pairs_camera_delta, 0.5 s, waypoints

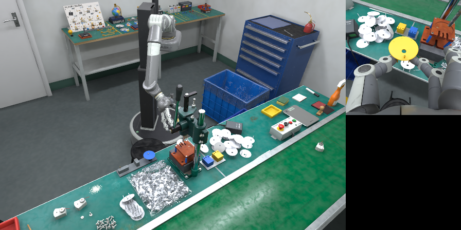R 37 29 1618, 64 77 -2, -59 47 -66, 29, tips 0 -27 176, 30 100 174, 0 26 178, -30 100 174. Base. Camera 1937, 3 -79 -62

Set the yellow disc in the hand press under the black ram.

position x=+0 y=+0 z=+0 grip=-15 thumb thumb_x=+0 thumb_y=+4 thumb_z=-1 index index_x=+0 index_y=+0 index_z=+0 middle middle_x=+0 middle_y=-8 middle_z=-2 ring ring_x=+0 ring_y=+0 ring_z=+0 | base forward=+125 left=-13 turn_left=-12.4
